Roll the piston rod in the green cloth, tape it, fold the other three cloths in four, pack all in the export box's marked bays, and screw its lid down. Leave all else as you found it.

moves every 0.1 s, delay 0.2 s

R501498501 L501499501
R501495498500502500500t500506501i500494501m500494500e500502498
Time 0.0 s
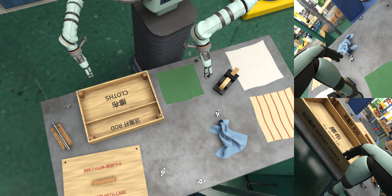C572 R419778384500600500549500413080t513490603i518589604m503590605e413732476 L569745371500600500451500587081t513510603i518411604m503410605e617682433

R500490493500506500500t500511501i500489501m500488500e502509495
R499484488500510500500t500511501i500488501m500488500e499505492
R499479482500514500500t500512500i500489500m500488500e494497488
R499476479499517500500t500511500i500490500m500489500e491490485
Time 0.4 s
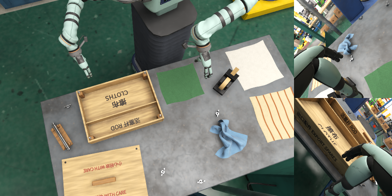C572 R419775381500600500541500409068t513499605i518579606m503580605e413734474 L569745371500600500451500587081t513510603i518411604m503410605e617682433

R499477478499517500500t500509500i500495500m500497500e490488483
R500482477500517501500t500502500i500499500m500499500e491492480
R501488476500517501500t500502500i500499500m500499500e492494478
R502492475499517500500t501514498i500491499m500493499
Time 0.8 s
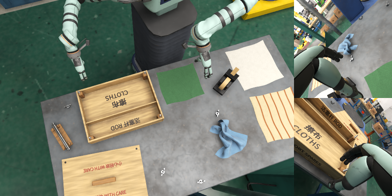C572 R418766371500600501516501401050t513509605i518571606m503572605e409729466 L569745371500600500451500587081t513510603i518411604m503410605e617682433

R502495475499517500500t500502500i500498500m500497500
R502497475500517500500t500507500i500495500m500497500
R502499475500517500500t499494500i500503500m500501500
R503499475499517500500
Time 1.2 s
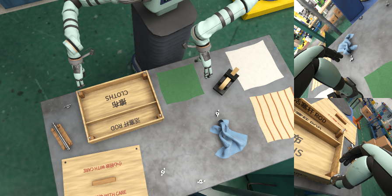C572 R419764358500600501487501401040t513515604i518566605m503568605e406727454 L569745371500600500451500587081t513510603i518411604m503410605e617682433

R503499474499517500500t500495500 L500498502
R503499474500517500500
R503499475500517500500
R503499475499517501500
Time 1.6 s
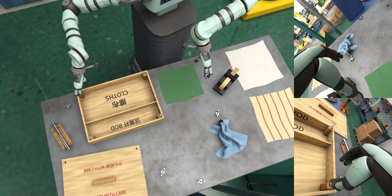C572 R420765346500600501462501407046t513510604i518569605m503569605e406726440 L569745371500600500451500587081t513510603i518411604m503410605e617682434

R503499474499517501500
R503499474499516500500
R502499475500516500500
R502499475500517500500
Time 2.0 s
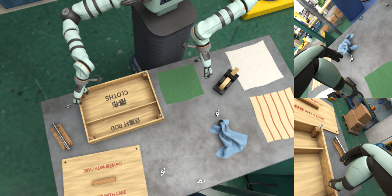C572 R421765335500600500442500418046t513510604i518569605m503569605e409723425 L569745371500600500451500587081t513510603i518411604m503410605e617682434

R503499475499517500500e516502465
R503498479499514500500
R502498487499509500500
R501498494499505500500
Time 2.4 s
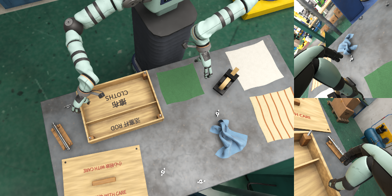C572 R422766324500600501424501435046t513510604i518569605m503569605e415722411 L569745371500600500451500587081t513510603i518411604m503410605e617682434

hold
hold
hold
hold
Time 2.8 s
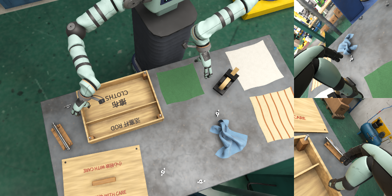C572 R422766322500600500421500438046t513510604i518569605m503569605e417723408 L569745371500600500451500587081t513510603i518411604m503410605e617682434

L501499501
hold
R501496502
R501496503
hold
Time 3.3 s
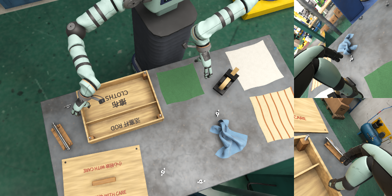C572 R423766322500600500421500438046t513510604i518569605m503569605e417723408 L569745371500600500451500587081t513510603i518411604m503410605e617682434

hold
hold
B500497500
B500488500
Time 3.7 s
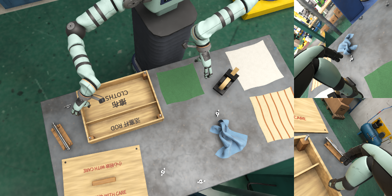C572 R423765322500600500421500438046t513510604i518569605m503569605e417723408 L569745371500600500451500587081t513510603i518411604m503410605e617682434

B501475500
B502463500
B502453499
B502447499
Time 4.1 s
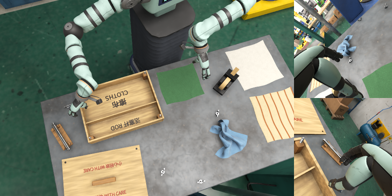C572 R416764318500600499422499438046t513510604i518569605m503569605e408723403 L562745367499600500451500587081t513510603i518411604m503410605e608682428

B502445500
B502448500
R503495504500500501500 B502454499
B502464499
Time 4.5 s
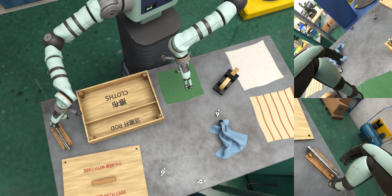C572 R393766304501600500421501438046t513510604i518569605m503569605e388723391 L539745353501600500451500587081t513510603i518411604m503410605e588682416

B501477500
hold
hold
hold
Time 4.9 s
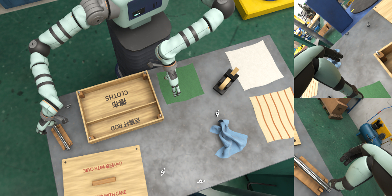C572 R383766299500600501421500438046t513510604i518569605m503569605e379722386 L530745347501600500451500587081t513510603i518411604m503410605e580682411

hold
hold
hold
hold
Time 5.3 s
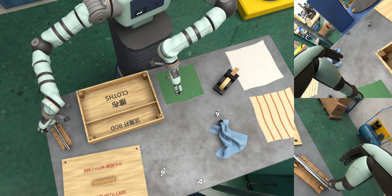C572 R385765300499600500421500438046t513510604i518569605m503569605e379723386 L532745348500600500451500587081t513510603i518411604m503410605e579682410

hold
hold
R503503501
R502512498500501500500
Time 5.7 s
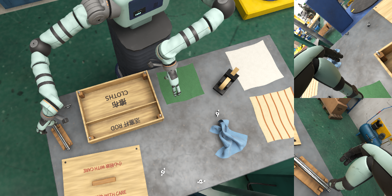C572 R384766299500600500421500438046t513510604i518569605m503569605e379723386 L531745348500600500452500587081t513510603i518411604m503410605e580682410

R501521495
R501528494500501500500
R503530494499501500500
R503529494499501500500
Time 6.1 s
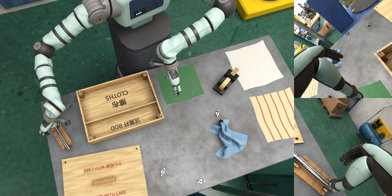C572 R385775297500600501420500439046t513510604i518569605m503569605e382728384 L531745348500600500451500587081t513510603i518411604m503410605e579682410

R503528496499501500500
R502529499
R501530501
R501529501
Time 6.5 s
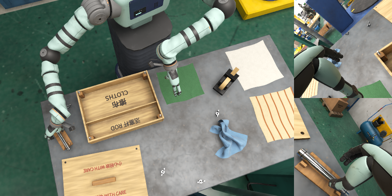C572 R386791295500600500420500440046t513510604i518569605m503569605e387735382 L531745348500600500451500587081t513510603i518411604m503410605e580682410

R501521501
R500512502
R500505502
hold
